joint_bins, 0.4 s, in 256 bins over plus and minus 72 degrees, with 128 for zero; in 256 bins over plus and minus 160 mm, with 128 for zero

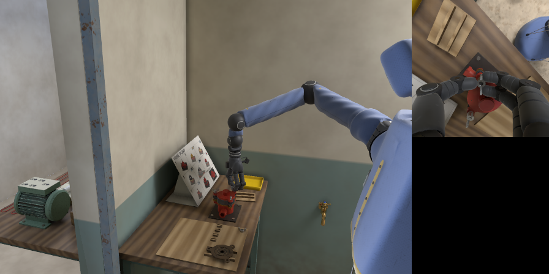R joints 109 57 -123 105 -71 8 2, 711 -437 118, -4 3 -100, -69 72 5, 7, tips 0 -17 159, 15 12 160, -15 13 160. Torso joints 735. Base. Camera 295 1045 882, 35 -89 -30, -93 -37 1

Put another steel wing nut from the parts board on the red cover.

127 128 128 128 129 128 125 0 128 128 128 128 128 128 128 128 128 128 128 128 128
